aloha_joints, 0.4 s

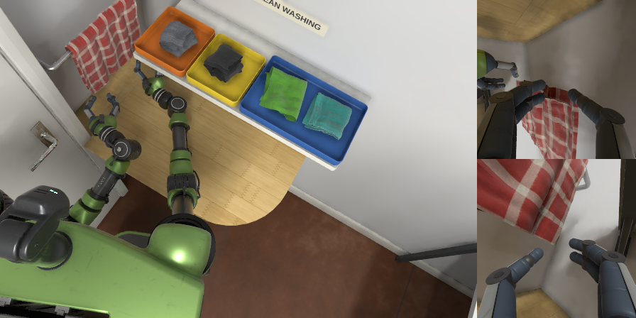R joints -15 34 55 97 -46 -44, 807 85 181, 80 40 45, 20 -88 42, 40, tips 0 -29 146, 12 28 147, -12 28 147. L joints -29 1 118 -88 -90 -41, 586 190 182, 92 35 -16, -33 93 14, 34, tips 0 26 146, 12 -25 146, -12 -25 147. Torso joints 508. Base. Camera 7 -268 1284, 37 -5 -93, 14 -98 11
[-0.500, 0.026, 2.052, -1.536, -1.571, -0.719, 0.27, 0.000, 0.026, 0.146, 0.012, -0.025, 0.146, -0.012, -0.025, 0.147, -0.268, 0.589, 0.957, 1.698, -0.803, -0.766, 0.31, 0.000, -0.029, 0.146, 0.012, 0.028, 0.147, -0.012, 0.028, 0.147, 0.508, 0.000, 0.000, 0.000]

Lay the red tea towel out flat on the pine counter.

[-0.469, 0.031, 2.043, -1.520, -1.542, -0.715, 0.27, 0.000, 0.026, 0.146, 0.012, -0.025, 0.146, -0.012, -0.025, 0.147, -0.279, 0.726, 0.686, 1.836, -0.839, -0.992, 0.31, 0.000, -0.029, 0.146, 0.012, 0.028, 0.147, -0.012, 0.028, 0.147, 0.508, 0.000, 0.000, 0.001]
